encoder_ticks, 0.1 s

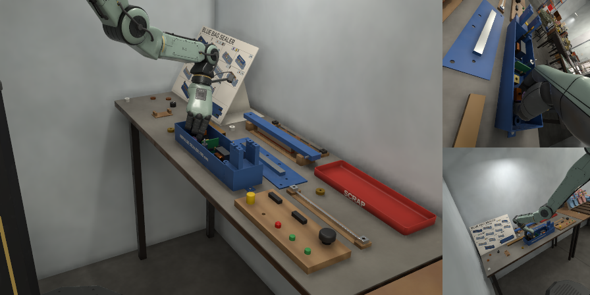R joints -14 28 44 -14 -101 133, 525 62 25, -12 19 -97, -53 -84 -10, 0, tips 20 43 147, 21 72 149, 8 53 76, -14 52 68. Torso joints 813. Base. Camera -225 -1154 671, 51 74 -43, 83 -56 2
1888,2369,2543,1885,894,3559,0,20,43,147,21,72,149,8,53,76,-14,52,68,813,0,0,2048

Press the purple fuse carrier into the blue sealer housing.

1884,2360,2560,1867,892,3539,1,19,43,147,21,72,149,8,53,76,-14,52,69,813,0,0,2048
